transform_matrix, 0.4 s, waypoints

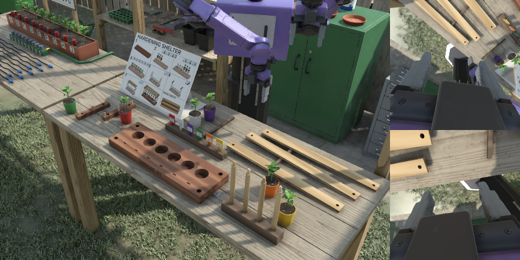R 368 53 159, -1 0 -100, -50 -87 0, 78. L 549 204 486, 0 0 -100, 0 -100 0, 78. Base. Camera 1817 107 1008, -79 -17 -58, -21 98 -1
right matrix: 0.867 -0.499 -0.005 0.368 -0.499 -0.867 0.001 0.053 -0.005 0.001 -1.000 0.159; gripper: 0.078
left matrix: 1.000 0.000 0.001 0.549 0.000 -1.000 0.001 0.204 0.000 -0.001 -1.000 0.486; gripper: 0.078
base: 0.000 0.000 0.000

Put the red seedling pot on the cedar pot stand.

right matrix: 0.866 -0.499 -0.005 0.388 -0.499 -0.866 0.002 -0.099 -0.006 0.001 -1.000 0.182
left matrix: 1.000 0.000 0.000 0.484 0.000 -1.000 0.001 0.098 0.000 -0.001 -1.000 0.384
